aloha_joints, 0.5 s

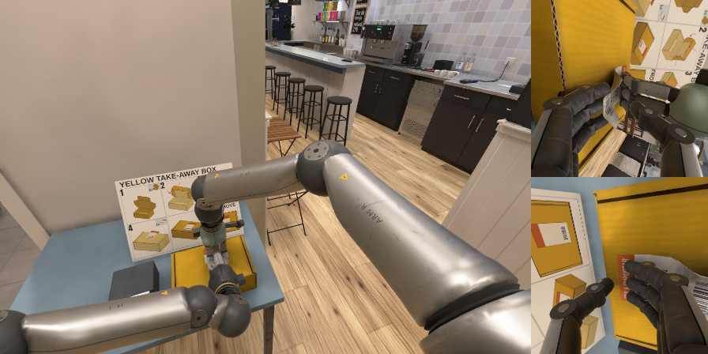R joints 95 7 -121 69 -55 0 -24, 681 -54 107, 30 0 -95, -95 1 -30, 15, tips 0 -16 145, 23 15 147, 0 16 147, -23 15 147. L joints 67 12 -105 100 -23 -87 -53, 584 -50 126, 89 0 -46, 46 -1 89, 31, tips 0 22 145, 23 -21 146, 0 -27 147, -23 -20 147. Torso joints 786. Base. Camera 136 -31 733, 77 -29 -56, -35 -94 0
[1.173, 0.216, -1.836, 1.751, -0.403, -1.521, -0.922, 0.25, 0.000, 0.022, 0.145, 0.023, -0.021, 0.146, 0.000, -0.027, 0.147, -0.023, -0.020, 0.147, 1.667, 0.124, -2.119, 1.204, -0.957, -0.005, -0.419, 0.12, 0.000, -0.016, 0.145, 0.023, 0.015, 0.147, 0.000, 0.016, 0.147, -0.023, 0.015, 0.147, 0.786, 0.000, 0.000, 0.000]

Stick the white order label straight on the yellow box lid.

[1.147, 0.222, -1.827, 1.800, -0.409, -1.571, -0.923, 0.20, 0.000, 0.022, 0.145, 0.023, -0.021, 0.146, 0.000, -0.020, 0.145, -0.023, -0.020, 0.146, 1.656, 0.121, -2.125, 1.197, -0.952, -0.006, -0.422, 0.15, 0.000, -0.016, 0.145, 0.023, 0.021, 0.149, 0.000, 0.020, 0.149, -0.023, 0.020, 0.149, 0.786, 0.000, 0.000, 0.000]
